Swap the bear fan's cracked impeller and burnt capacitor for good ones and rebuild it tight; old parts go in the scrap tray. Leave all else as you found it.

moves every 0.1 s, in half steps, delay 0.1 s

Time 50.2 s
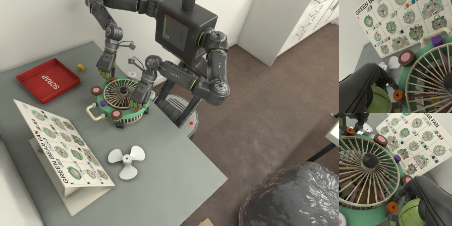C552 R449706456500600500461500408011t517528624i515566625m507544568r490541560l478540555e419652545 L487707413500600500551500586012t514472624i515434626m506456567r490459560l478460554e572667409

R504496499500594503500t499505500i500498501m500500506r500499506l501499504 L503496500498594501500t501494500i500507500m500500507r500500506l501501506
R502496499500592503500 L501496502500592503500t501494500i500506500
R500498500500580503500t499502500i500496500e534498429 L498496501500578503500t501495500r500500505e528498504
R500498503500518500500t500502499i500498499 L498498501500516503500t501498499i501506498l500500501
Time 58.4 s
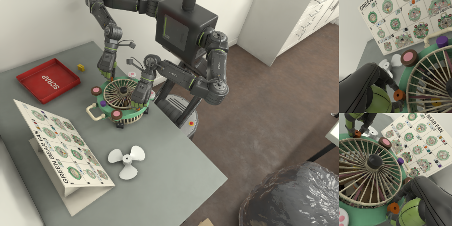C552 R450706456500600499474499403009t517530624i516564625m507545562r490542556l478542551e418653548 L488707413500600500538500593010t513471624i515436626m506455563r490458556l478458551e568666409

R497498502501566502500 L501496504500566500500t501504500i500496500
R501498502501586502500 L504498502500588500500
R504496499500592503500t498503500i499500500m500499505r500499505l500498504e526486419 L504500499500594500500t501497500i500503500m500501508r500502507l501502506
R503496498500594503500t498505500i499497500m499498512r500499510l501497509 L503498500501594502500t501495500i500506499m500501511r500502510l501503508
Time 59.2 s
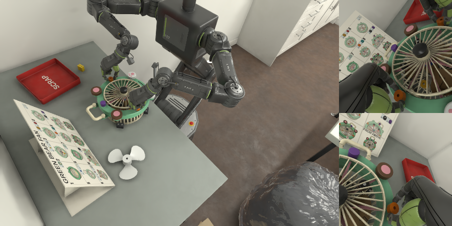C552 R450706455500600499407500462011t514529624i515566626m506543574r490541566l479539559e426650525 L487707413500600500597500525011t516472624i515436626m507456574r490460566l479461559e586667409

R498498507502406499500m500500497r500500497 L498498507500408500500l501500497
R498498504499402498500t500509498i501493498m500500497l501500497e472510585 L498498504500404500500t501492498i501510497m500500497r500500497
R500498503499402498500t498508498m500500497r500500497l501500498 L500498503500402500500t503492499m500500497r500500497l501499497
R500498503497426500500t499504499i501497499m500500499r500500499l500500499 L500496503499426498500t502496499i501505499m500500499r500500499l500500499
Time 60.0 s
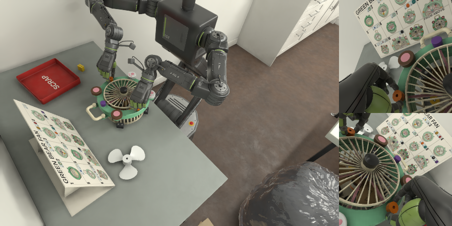C552 R449706456500600500463500407011t517529625i515566625m506544572r490540564l478539557e419652547 L487707413500600500549500587012t512472624i515435626m507456571r490460563l479461557e570667409

R503496498500594503500 L504498499500594500500i500499500
R502496499500594503500t498505500i499496500m500500502r500500502l501500502 L503498500500596500500t502496501i500506500m499501503r500500503l500500503
R503496500501592502500e537492416 L502498499500592500500t502496501i500506500
R501496502501556502500t499500500i500496500m500500502 L500496500500556503500i500504500
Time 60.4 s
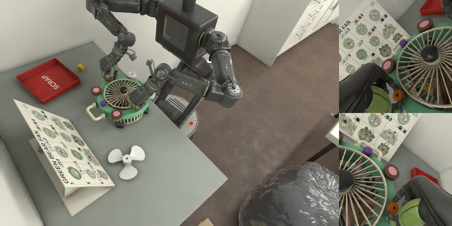C552 R450706456501600499412500452010t516530625i515566625m506543573r490540565l479539558e423650531 L487707413501600500593499536011t514472624i515435626m506457573r490460565l479461559e583668409

R500498503501486502500t501503499i501498500 L500498503501486502500t500497499i501505498
R498498504500432500500t502508498i501494499m500500499r500500499l500500499 L501498504500432500500t499492497i501508497m500500498r500499498l500500498
R499498506499410498500t502511497i501492498m500500497r500500497l500500497 L499498506500410500500t499492497i501510497m500500497r500500497l501500497e458492497
R499500506500404497500t500510497 L498498504500404500500t501492498r500500497
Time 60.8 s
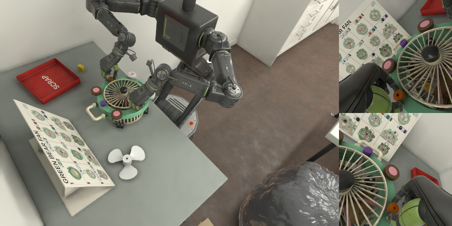C552 R450706456500600500422500438009t517530625i515565626m506543573r490541565l479539559e423650531 L488707413500600500586500551009t514471624i515437626m506457573r490460565l479461559e584668409

R500500503500402497500t498510497i501492497m500500497r500500497l501500497 L500496503500404500500m500500497r500500497l501500497
R500498503499418498500t499506499i501495499m500500499r500500499l500500499e485510562 L500496503500420500500t502496499i501506498m500500499r500500499l500500499
R500498503497456500500t500501500i500499500m500500501r500500501l500500501 L500498503499456498500t500499500i500501500m500500501r500500501l500500501
R500498503497504500500t500498500i500502500r500500502 L502498503499502498500t500502500i500498500e497490500
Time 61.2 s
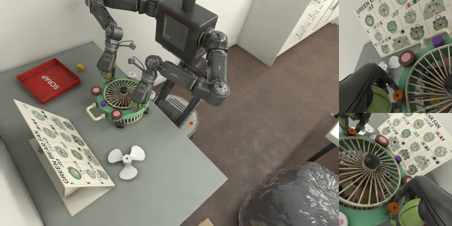C552 R449706456500600500473500404008t517531625i515565625m506544570r491540562l479539556e419652546 L487707413499600500540500592009t512471624i515437625m506456571r490460562l479461556e570667409

R501498502500550500500t500496500i500504500 L502496503500552497500t501503500i500496500
R503498500501580502500t499497500e515488438 L501498502502582499500
R503496498501592502500 L503498500500592500500t500501500
R503496498500594503500t498506500i500495500m500500502r500500502l500500503e531486413 L504498499498594501500t502495500i500506500m500500502r500500503l500500502
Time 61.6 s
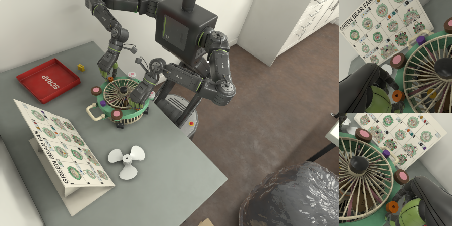C552 R449706456500600500437500422014t517527625i515569625m506544572r491540564l479539557e420651541 L487707414501600500573499568014t513474624i515433626m506456572r490460563l479461558e576666409

R502498499500592503500 L502498499501592502500i500506500
R501496502500568503500i500495500m500500502 L500496500501568502500i500506500
R501498502500502500500t500503499i500499499 L498498501500502503500i500504499
R500500503502440499500t501507498i500495498l500500499e478498550 L500498503500440500500t499493498i501508497m500500498r500500498l500500498
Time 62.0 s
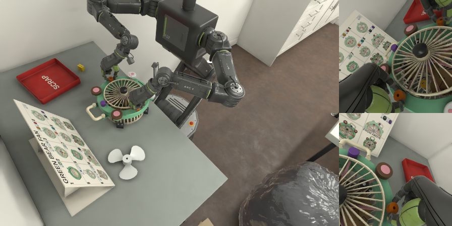C552 R450706455500600499406499465009t514530625i515566626m506543574r491540566l479539560e426650525 L488707413500600500598500522010t515471625i515436626m506457574r490460566l479461559e586667409

R498500507502412499500t502511497i501490497m500500497r500500497l500500497 L499498506500412500500t499491498i501509497m500500497r500500497
R499498506499404498500l501500497 L498498504500404500500t501491498i502510497m500500497l501500497
R500500503499404498500t499510497m500500497e475510579 L500498503500404500500m500500497r500500497e424494500
R500498503499414498500t499507498i501494499r500500499 L500498503500414500500t502494498i501507498r500500498
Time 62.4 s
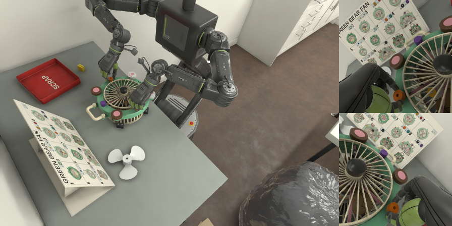C552 R450706456500600500446500416008t517531625i515565625m507544571r491540563l479539557e420651539 L487707413500600500565500576009t513470624i516437626m506456571r490460563l479461557e578667409

R500498503499448498500t500502500i500498500m500500501r500500501l500500501 L500498503499448498500t501498500i500502500m500500501r500500501l500500501
R500498503499492498500t500499500i500501500 L500498503499492498500t500501500i499499500
R501498502500542500500t500497500i500503500l499500501 L501498502500542500500t500503500i499497500l499500501
R503500500501578502500 L503498500502578499500t501503500i500497500
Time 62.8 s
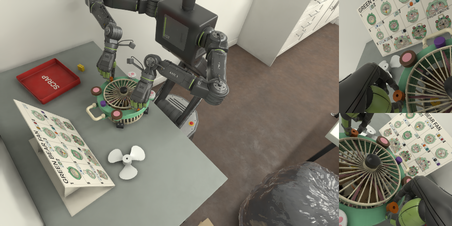C552 R449706456500600500468500405010t518530625i515566625m507544572r491540564l479539558e418652547 L487707413500600500544500590011t512472624i515435626m506456571r491460564l479461557e569666409

R503498498500592503500e523484425 L504498499500592500500i500497500e571498501
R503496498500594503500t498506500i500495500m500500502r499500502l501500502 L503498500498594501500t503494500i501507499m500500503r500500502l501500502
R502496499501594502500i500495500 L503496500498594501500t502494500i500507499
R501498502501578502500t498504500i500495500 L500496500501580502500t502497500i500506500
